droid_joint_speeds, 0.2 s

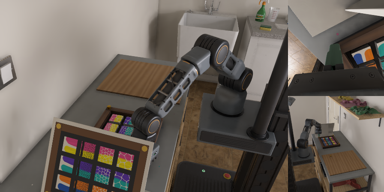R joints -58 46 77 2 50 -14, 359 484 61, 4 10 -99, 94 -33 0, 0. Torso joints 490. Base. Camera 221 1071 737, 19 -82 -54, -97 -25 4

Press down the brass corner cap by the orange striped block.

[0.00, -0.22, 0.05, -0.01, 0.15, 0.01, 1.00, 0.000, 0.000, 0.000, 0.00]
